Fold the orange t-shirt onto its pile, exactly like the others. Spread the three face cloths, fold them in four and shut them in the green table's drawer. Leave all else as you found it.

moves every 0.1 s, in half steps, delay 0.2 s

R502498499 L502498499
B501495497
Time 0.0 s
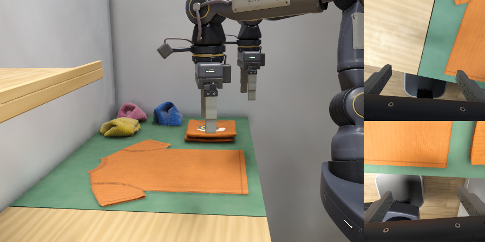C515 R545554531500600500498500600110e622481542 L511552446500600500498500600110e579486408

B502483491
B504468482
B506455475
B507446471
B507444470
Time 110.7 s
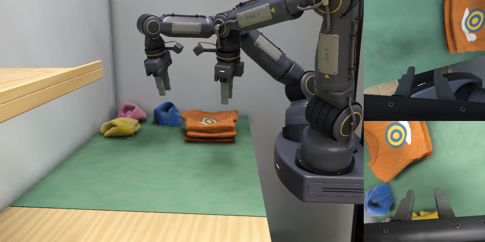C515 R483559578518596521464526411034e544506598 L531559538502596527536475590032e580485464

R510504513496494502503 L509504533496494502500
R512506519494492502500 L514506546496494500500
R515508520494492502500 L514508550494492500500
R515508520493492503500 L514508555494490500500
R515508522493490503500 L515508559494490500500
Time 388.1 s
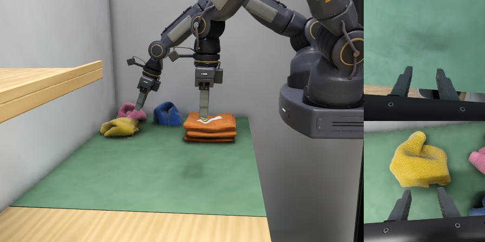C515 R455579608463593504512500599045e537474596 L512561504495600501511500599041e558447469

R507538501500500494496
R505538502500500496500
R502536499499500498500 L503498501
R496538502
R490538502
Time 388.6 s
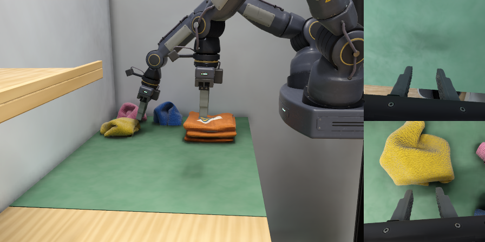C515 R456589608469595504512499599039e533481596 L512561504495600501511500599041e558447469

R488538503
R487532501
R488526503
R492516501
hold
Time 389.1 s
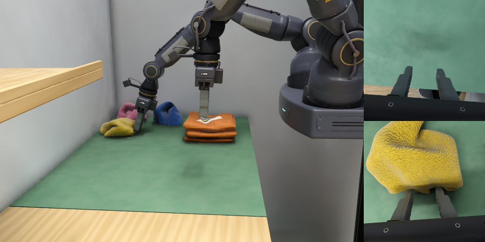C515 R453599609469595504512500599039e530491597 L512561505495600501511500599041e558447469

hold
R503500501
hold
hold
R501502502
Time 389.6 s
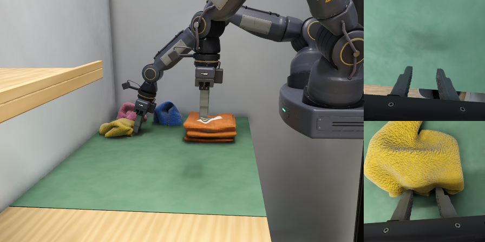C515 R452601609469595504512500599039e529494597 L512561504495600501511500599041e558447469

hold
R500504500
R500504500
R500504500
R500504500500500500494
R500504500
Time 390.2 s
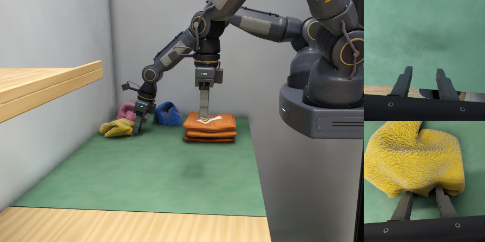C515 R452602609469595504512500599038e529495597 L512561505495600501511500599041e558447469

hold
R502504499
hold
R503504501
R503504501499500498495
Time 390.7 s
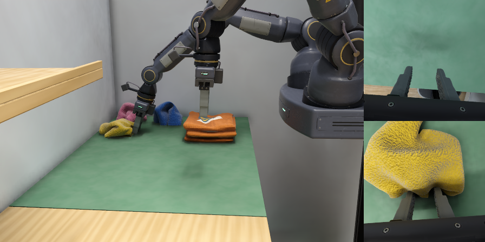C515 R451602609469595504512500599033e529496597 L512561504495600501511500599041e558447469

hold
R503504501
hold
R503504501502500499494
hold
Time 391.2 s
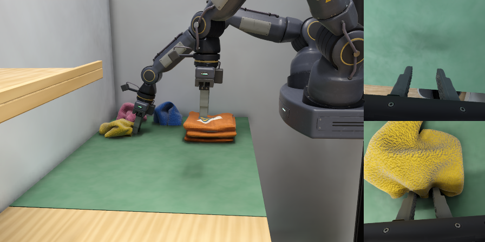C515 R451602609469595503512500599028e529496597 L512561504495600501511500599041e558447469

hold
hold
R503504501500502500494
hold
R504504500
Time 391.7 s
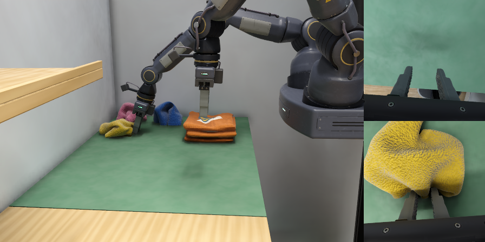C515 R451602609469595504512500599017e529496597 L512561504495600501511500599041e558447469

hold
R503504501501500497494
hold
R504506500
hold
R504504498500500500495
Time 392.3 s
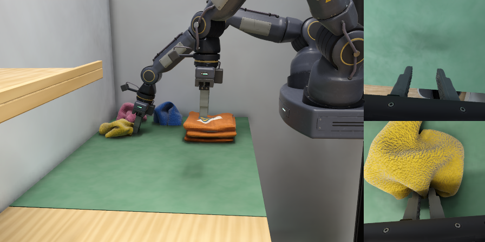C515 R451602608469595504512500599013e529496597 L512561504495600501511500599041e558447469

hold
hold
hold
R504506498499498498495
hold
R504504498499500498495
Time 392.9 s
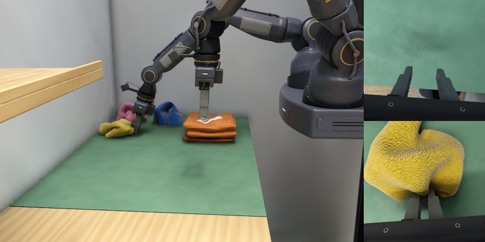C515 R451602608468595504512500599011e529496596 L512561505495600501511500599041e558447469

hold
R504506498
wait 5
R507480495
R511454491500500500500
R513428490501500502500
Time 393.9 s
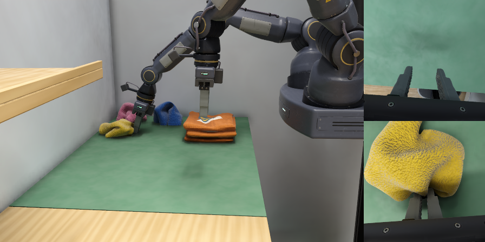C515 R451602608469595504512500599009e529496597 L512561504495600501511500599041e558447469

R513416488
R514414488501498502500
R516416485502498504500
R517420482
R518426480501500502500
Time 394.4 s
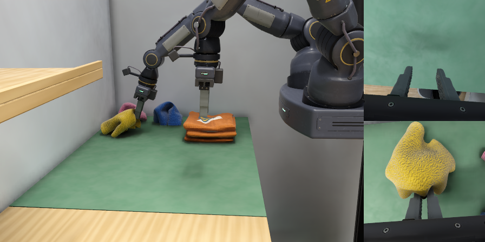C515 R454585605468594504512500599009e534481594 L512561504495600501511500599041e558447469

R519428477500498504500
R521430472500496504500
R522428469502496504500
R523430467502494506500
R525432466500494506500
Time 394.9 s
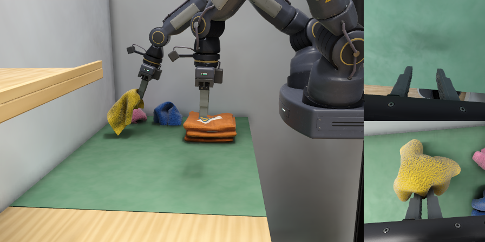C515 R458565599464593503510500600009e543465591 L512561505495600501511500599041e558447469

R527436465500494504500
R529436465500494504500
R531438464502492506500
R536436462500490506500
R542436459500488506500
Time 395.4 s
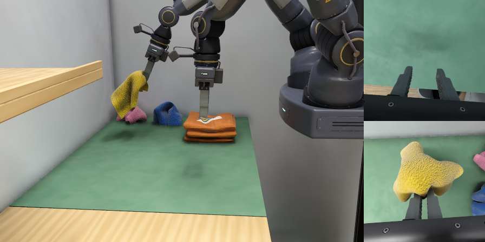C515 R464548590459591502505500600009e555452587 L512561504495600501511500599041e558447469

R547434455500486506500e562460492
R551436451500486506500
R550442454500486504500
R548448459500486504500
R539458469500488504500
